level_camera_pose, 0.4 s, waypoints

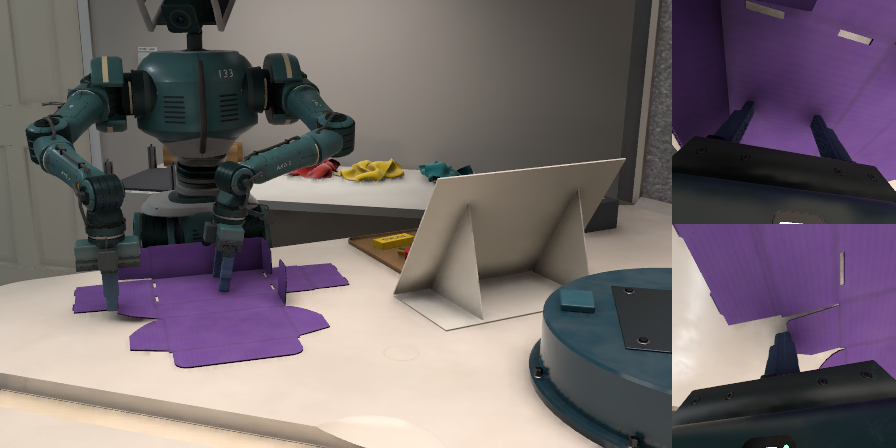R -413 517 1330, 0 100 0, 97 0 26, 0. L -237 526 1490, -16 99 -5, 28 0 -96, 80. Base. Camera 542, 0 27 96, 100 1 0
R397629582500600500597500526000 L441631622484599495528500404080 B500500500

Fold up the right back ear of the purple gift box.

R402621584501600501596498527000 L441634622483598496527500404080
